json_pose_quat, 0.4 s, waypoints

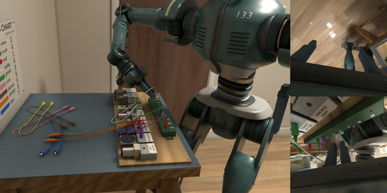R 180 -216 91, -29 72 -63, -92 -39 -1, 10. L 380 334 227, 0 0 -100, 0 -100 0, 110. Base. Camera 862 368 444, -68 -63 -37, -69 72 5
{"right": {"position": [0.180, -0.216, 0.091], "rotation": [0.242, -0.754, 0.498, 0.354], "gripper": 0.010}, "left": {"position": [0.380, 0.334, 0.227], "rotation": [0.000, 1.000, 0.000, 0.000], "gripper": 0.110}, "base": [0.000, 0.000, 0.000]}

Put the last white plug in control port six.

{"right": {"position": [0.190, -0.239, 0.085], "rotation": [0.242, -0.753, 0.498, 0.355], "gripper": 0.000}, "left": {"position": [0.379, 0.333, 0.227]}}
